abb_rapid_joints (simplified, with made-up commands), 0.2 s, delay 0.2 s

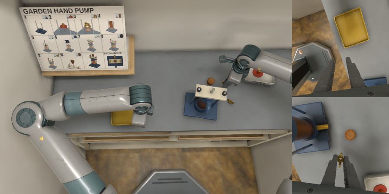R joints 104 39 -113 94 -79 76 -11, 647 -245 907, -1 0 -100, 89 -46 -1, 17. L joints 103 44 -88 130 105 -93 -14, 451 179 1009, 0 0 -100, 98 -18 0, 31. Torso joints 653. Base. Camera 208 165 1916, 35 -1 -94, -2 -100 0
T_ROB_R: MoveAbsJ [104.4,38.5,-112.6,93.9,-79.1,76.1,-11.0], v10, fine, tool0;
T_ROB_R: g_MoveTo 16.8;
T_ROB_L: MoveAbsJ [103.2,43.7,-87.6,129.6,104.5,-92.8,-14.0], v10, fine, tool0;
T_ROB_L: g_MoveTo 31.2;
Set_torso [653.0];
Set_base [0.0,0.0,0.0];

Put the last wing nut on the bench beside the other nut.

T_ROB_R: MoveAbsJ [97.2,39.0,-114.9,91.1,-84.7,69.3,-21.9], v200, fine, tool0;
T_ROB_R: g_MoveTo 7.8;
